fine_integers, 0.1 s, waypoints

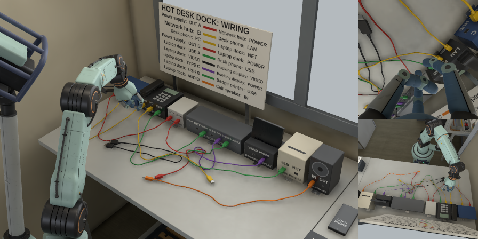R 541 253 108, 28 1 -96, 96 0 28, 29, tips 0 29 102, 17 10 147, -17 10 147. Base. Camera -506 -990 1179, 59 56 -58, 65 -76 -7
54086,25279,10758,20668,20742,3027,2865,0,2854,10221,1666,959,14681,-1666,957,14652,0,0,0

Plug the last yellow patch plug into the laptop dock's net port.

54073,25223,10762,20696,20683,3020,2843,0,2875,10268,1635,919,14675,-1649,925,14722,144,-3992,-25
